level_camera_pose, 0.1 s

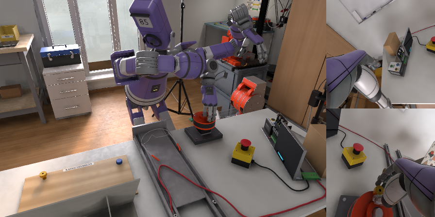R 207 552 880, 0 100 0, -6 0 -100, 22, tips 16 27 124, 24 64 126, 6 64 125, -10 43 55. L 427 354 1104, 0 100 0, -69 0 72, 96, tips 15 12 123, 21 -106 124, 4 -106 125, -13 -107 122. Base. Camera 688, -1 50 87, 100 1 0
R552638470500600500494500400022t500500500i500500500m500500500r500500500 L607588526500600500431500572096t500500500i500500500m500500500r500500500 B500500500

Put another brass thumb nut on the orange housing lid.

R552638470500600500545500411026t500497500i500502500m500503500
